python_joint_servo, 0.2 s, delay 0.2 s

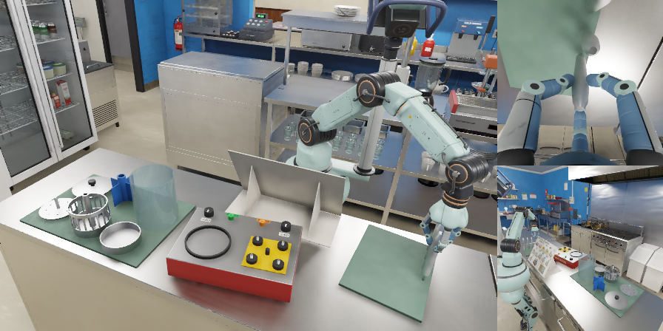R joints -51 39 74 -4 65 -10, 376 466 161, 0 0 -100, 45 89 0, 18, tips 0 -17 146, 15 9 146, -14 8 147. Torso joints 318. Base. Camera 1302 254 852, -80 -33 -50, -40 91 3
arm.servo_j([-0.895, 0.676, 1.290, -0.063, 1.131, -0.183])
arm.gripper.move(0.018)
arm.move_thumb(0.000, -0.017, 0.146)
arm.move_index(0.015, 0.009, 0.146)
arm.move_middle(-0.014, 0.008, 0.147)
torso.move(0.318)
base.move(0.000, 0.000, 0.000)

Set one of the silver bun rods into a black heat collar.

arm.servo_j([-0.787, 0.572, 1.402, -0.058, 1.116, -0.528])
arm.gripper.move(0.003)
arm.move_thumb(0.000, 0.004, 0.135)
arm.move_index(-0.010, -0.005, 0.129)
arm.move_middle(0.012, -0.007, 0.128)
